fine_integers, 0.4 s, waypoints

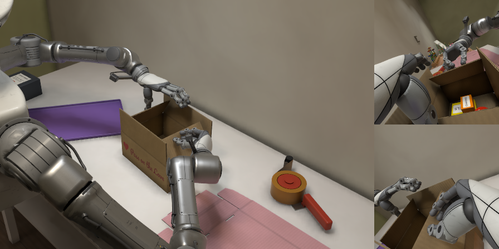R 584 -84 171, -12 94 -31, 99 12 1, 16, tips 16 34 134, 25 67 136, 6 66 135, -11 67 131. L 626 55 174, -2 -49 -87, -29 84 -46, 104, tips 6 39 114, 25 -140 115, 7 -139 115, -11 -140 111. Base. Camera -207 -1058 1046, 54 64 -55, 77 -64 1
58437,-8356,17107,-13314,-15132,-9683,1589,1590,3446,13421,2483,6680,13567,626,6631,13518,-1150,6687,13068,62636,5500,17427,4297,-29208,7573,10370,570,3948,11441,2491,-13953,11461,700,-13931,11479,-1128,-14026,11145,0,0,0

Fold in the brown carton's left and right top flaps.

58269,-6470,14411,-13287,-15079,-9682,1604,1540,3499,13426,2483,6676,13565,629,6631,13537,-1167,6775,13146,62560,2800,12490,4644,-30659,2665,10321,611,3830,11498,2488,-13933,11518,697,-13929,11476,-1123,-14037,11139,-21,14,2
